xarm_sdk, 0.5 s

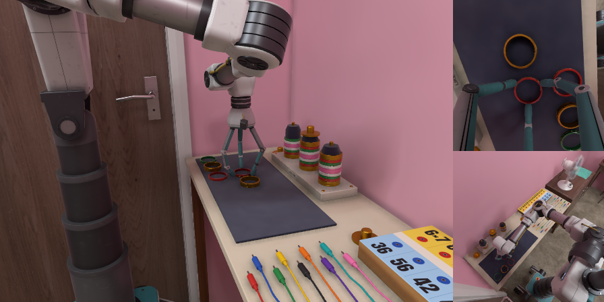R 452 61 18, 0 0 -100, -74 67 0, 55, tips 0 -33 200, 29 17 200, -30 17 199. Base. Camera 170 -869 416, 23 92 -32, 97 -25 -4
arm.set_servo_cartesian([451.7, 61.2, 17.7, -180.0, -0.1, -131.9])
arm.set_gripper_position(267)
arm.move_thumb(0.0, -33.4, 199.7)
arm.move_index(28.8, 16.8, 199.5)
arm.move_middle(-30.2, 17.3, 199.5)
base.move(0.0, 0.0, 0.0)

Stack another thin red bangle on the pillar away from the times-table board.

arm.set_servo_cartesian([455.1, 61.3, 45.2, -179.9, -0.5, -132.4])
arm.set_gripper_position(184)
arm.move_thumb(0.0, -20.8, 196.7)
arm.move_index(12.4, 6.7, 195.4)
arm.move_middle(-13.1, 8.0, 195.4)
